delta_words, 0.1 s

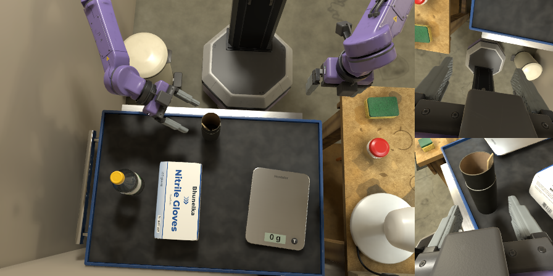R -57 987 283, 82 47 -33, -38 0 -93, 74. L 292 812 299, 0 100 0, -100 0 5, 94. Camera 1080, 0 98 22, 100 0 0

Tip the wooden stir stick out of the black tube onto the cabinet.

R right 22 down 13 near 8 tipaway 0 close 10 L right 0
